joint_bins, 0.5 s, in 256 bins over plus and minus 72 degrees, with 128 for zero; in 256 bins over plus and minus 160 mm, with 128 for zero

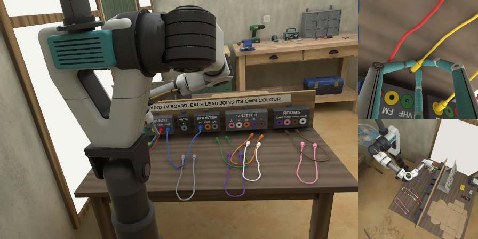R joints 69 4 -108 88 55 -64 1, 528 183 14, 21 15 -97, -11 99 13, 17, tips 0 -14 199, 13 9 199, -12 8 200. Torso joints 482. Base. Camera -497 -338 616, 87 29 -40, 27 -96 -11

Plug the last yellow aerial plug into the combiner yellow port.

130 128 128 131 129 126 129 0 128 138 124 118 121 123 136 120 124 128 128 128 128
